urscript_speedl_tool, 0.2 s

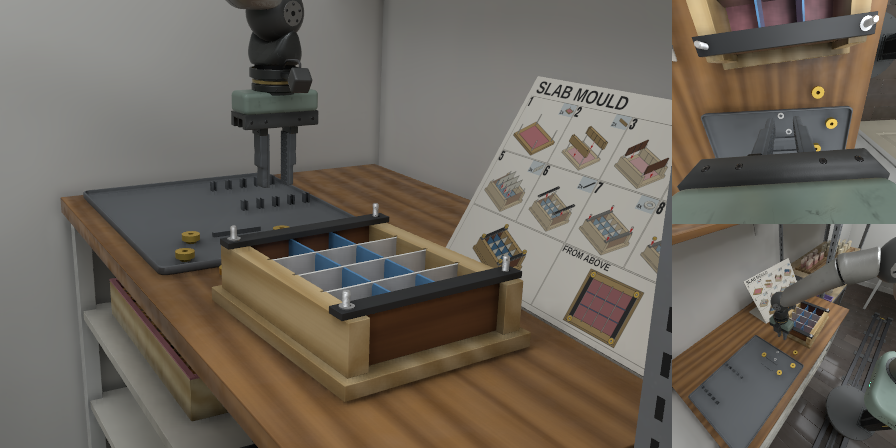R -81 271 1133, 0 100 -1, -86 -1 -51, 25. Base. Camera 400, 0 29 96, 100 -2 0

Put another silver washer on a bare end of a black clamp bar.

speedl(in_tool([-0.114, -0.032, 0.138, 0.03, -0.01, 0.10]), a=5)
rq_move(196)
set_base([0.000, 0.000, 0.00])
